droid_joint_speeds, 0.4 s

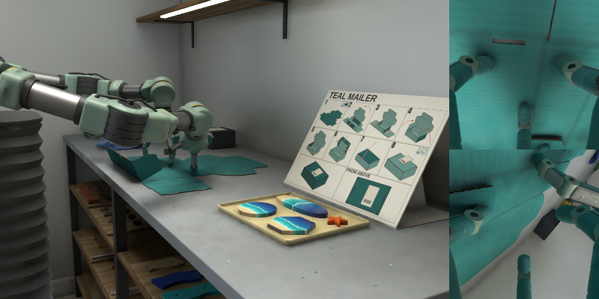R joints 68 30 -73 70 -83 51 116, 658 -42 63, 29 79 -55, 18 51 84, 80, tips 0 -48 146, 42 24 146, -41 24 147. L joints 78 12 -80 63 -139 111 48, 602 72 17, 0 -1 -100, 83 56 -1, 76, tips 0 46 146, 40 -23 146, -40 -23 146. Torso joints 361. Base. Camera 83 -1383 330, 45 88 -18, 89 -46 0

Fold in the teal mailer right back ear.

[-0.01, 0.24, 0.17, 0.07, 0.21, 0.17, -0.27, 0.41, 0.000, 0.000, 0.000, 0.000, 0.000, 0.000, 0.000, 0.000, 0.000, 0.00, 0.00, 0.00, 0.01, 0.00, 0.00, 0.00, 0.47, 0.000, 0.000, 0.003, 0.000, 0.000, 0.000, 0.000, 0.000, 0.000, 0.000, 0.000, 0.000, 0.000]
